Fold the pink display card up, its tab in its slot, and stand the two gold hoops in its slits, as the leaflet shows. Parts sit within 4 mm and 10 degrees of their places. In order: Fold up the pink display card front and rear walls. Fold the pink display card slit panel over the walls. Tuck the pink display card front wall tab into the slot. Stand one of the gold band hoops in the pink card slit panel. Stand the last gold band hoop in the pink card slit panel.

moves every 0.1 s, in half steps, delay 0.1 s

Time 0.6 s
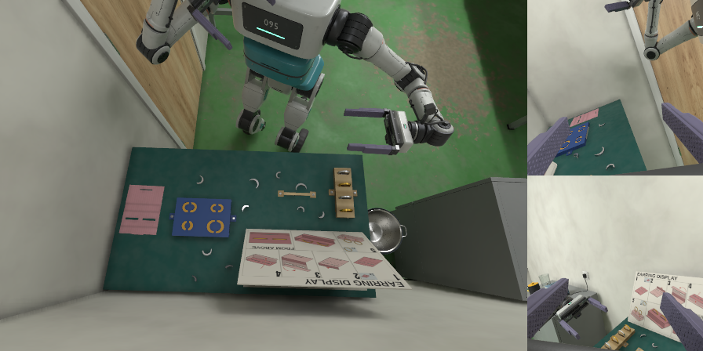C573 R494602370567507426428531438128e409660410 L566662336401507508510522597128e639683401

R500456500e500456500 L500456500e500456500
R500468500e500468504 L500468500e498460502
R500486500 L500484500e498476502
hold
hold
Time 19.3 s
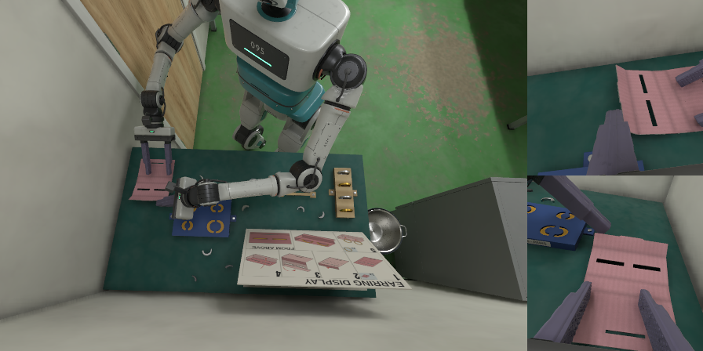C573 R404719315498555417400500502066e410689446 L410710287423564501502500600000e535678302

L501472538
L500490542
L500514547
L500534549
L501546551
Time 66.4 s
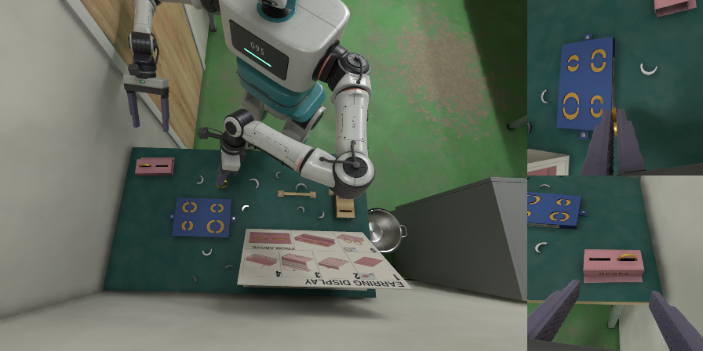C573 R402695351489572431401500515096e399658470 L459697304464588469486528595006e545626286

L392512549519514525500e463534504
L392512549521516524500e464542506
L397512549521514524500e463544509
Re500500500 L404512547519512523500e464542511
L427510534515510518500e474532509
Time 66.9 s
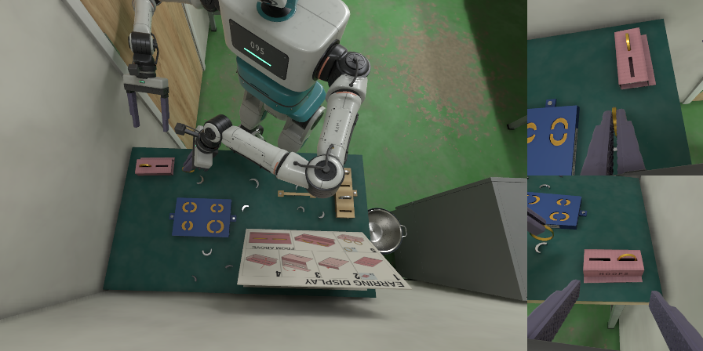C573 R402695351489572431401500515096e399658470 L430700318442581491494506600006e533637289

L454506520509506514500
L477504508
hold
hold
hold
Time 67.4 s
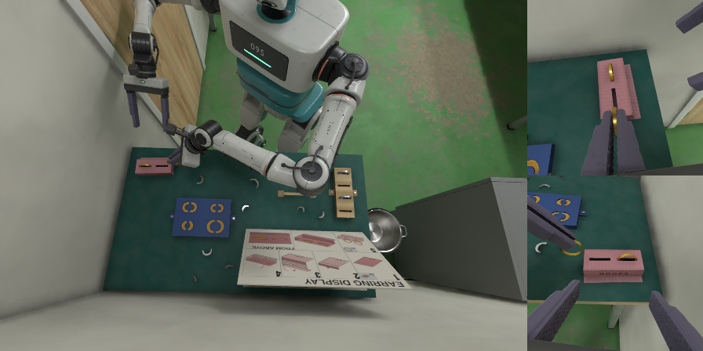C573 R402695351489572431401500515096e399659470 L421701323436576498498500600006e531640290

hold
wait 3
L487502498
L472504499
L449508501
L436508499
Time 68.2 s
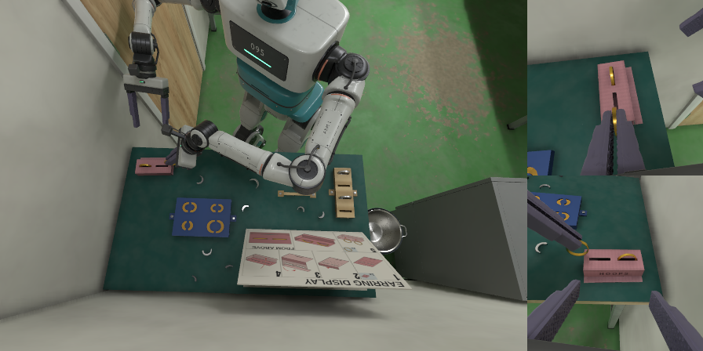C573 R402695351489572431401500515096e399659470 L414703322436577498498500600006e525641292

L449510499
L470512500
L487510500501500502500
L496506499
L500506500
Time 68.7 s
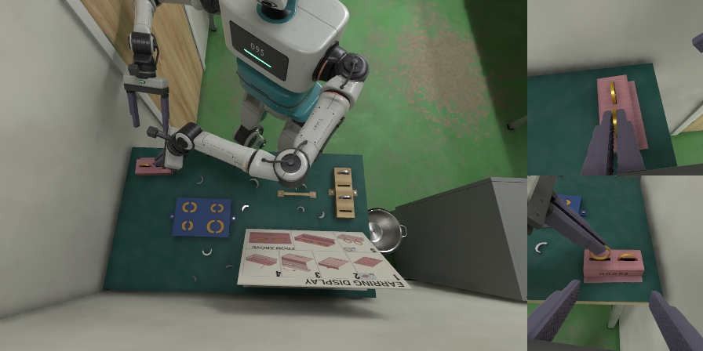C573 R402695351489572431401500515096e399659470 L406705322435576499498500600006e519643296

L500510500
hold
hold
hold
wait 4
L500510500
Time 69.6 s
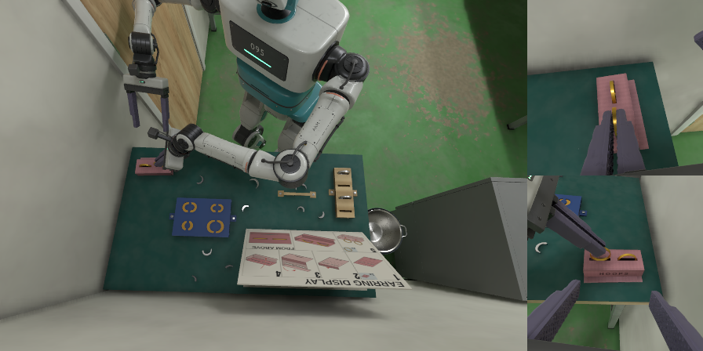C573 R402695351489572431401500515096e399659470 L406706322435576499498500600006e519644296

L500520500
L501524502
L500522500500500500522
L500514500
hold
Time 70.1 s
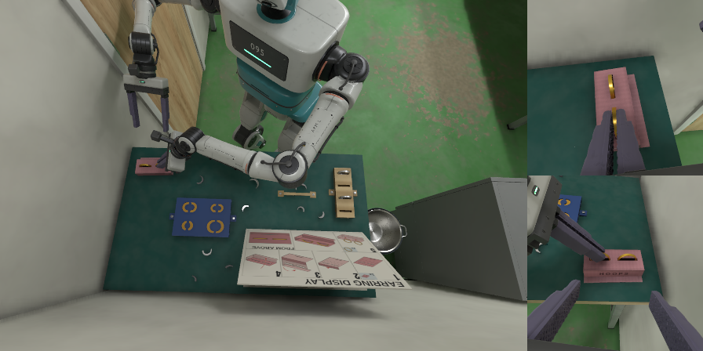C573 R402695351489572431401500515096e399659470 L406712322435576499498500600013e519647297

hold
hold
hold
L506488500
L516476498
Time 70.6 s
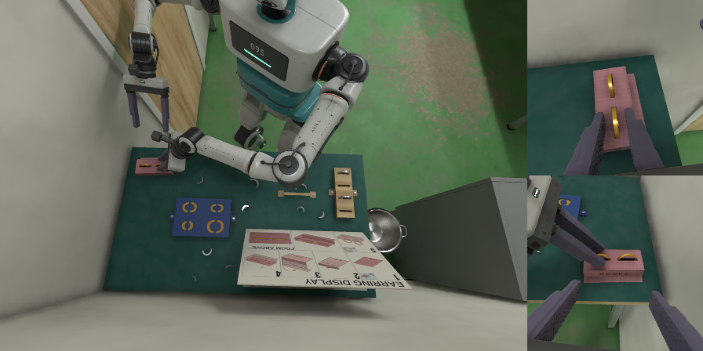C573 R402695351489572431401500515096e399659470 L407711322435576499498500600028e519646296

L534458501e527466480
L551444501499500498540e538460476
L566442500496496499540e546462475
L574446499493494498540
L575452501490494497540
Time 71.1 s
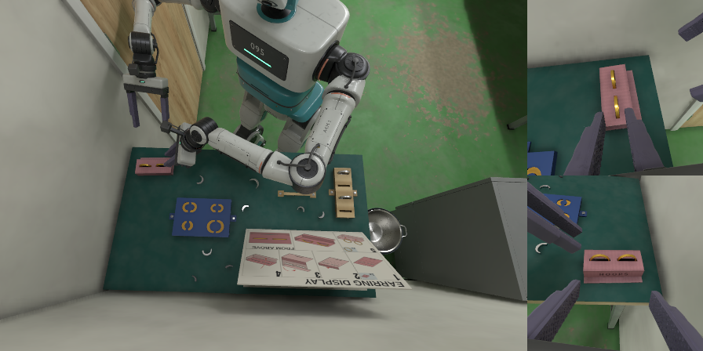C573 R402695351490572431401500515096e399659470 L422697322436576495495503600033e531637290

L568454501491492499540
L553468500493494498540
L534482499497496497528
L515492499499498498500
hold
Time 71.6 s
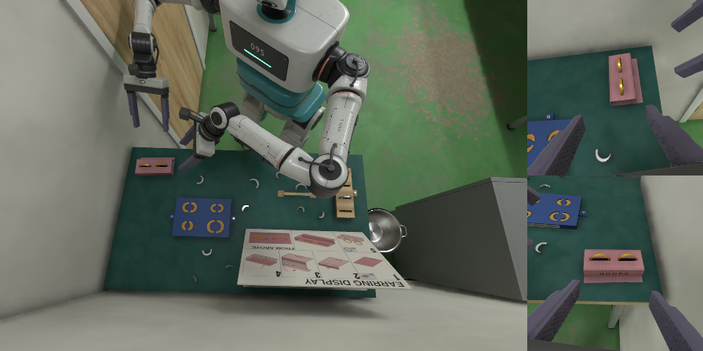C573 R402695351489572431401500515096e399659470 L434689323437576488491508599096e538631287

hold
hold
hold
hold
hold
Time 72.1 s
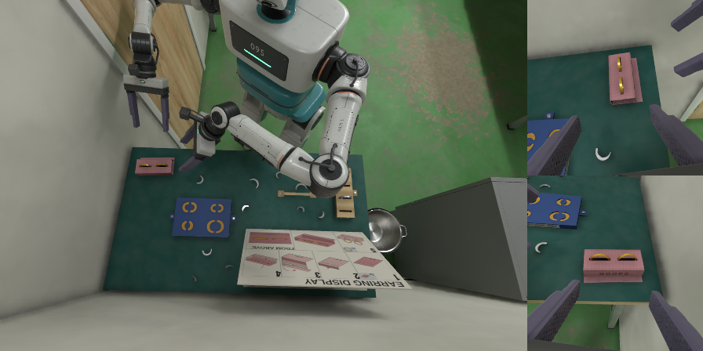C573 R402695351489572431401500515096e399659470 L434689323437577488491508599096e538631288

hold
hold
hold
hold
hold
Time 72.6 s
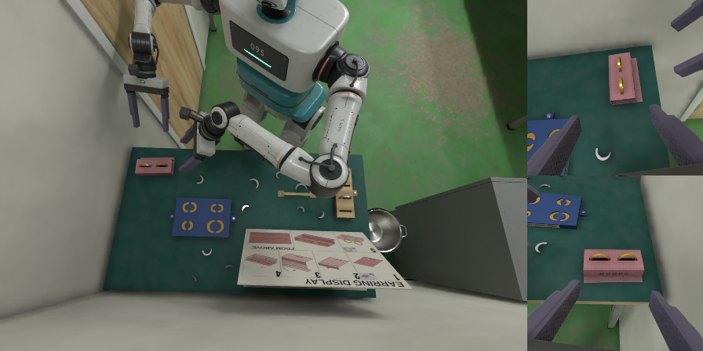C573 R402695351489572431401500515096e399659470 L434689323437577488491508599096e538631288

done
